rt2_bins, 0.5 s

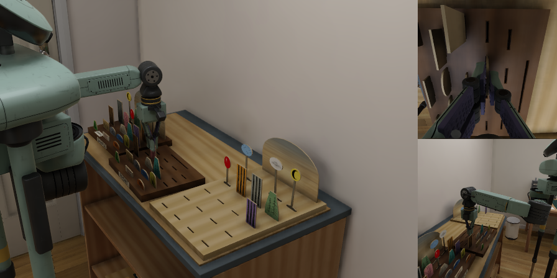R 666 226 92, 0 0 -100, 98 -21 0, 3. Base. Camera -196 -957 784, 62 66 -42, 73 -68 1

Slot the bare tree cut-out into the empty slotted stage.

0 128 128 126 128 128 128 255 128 128 128
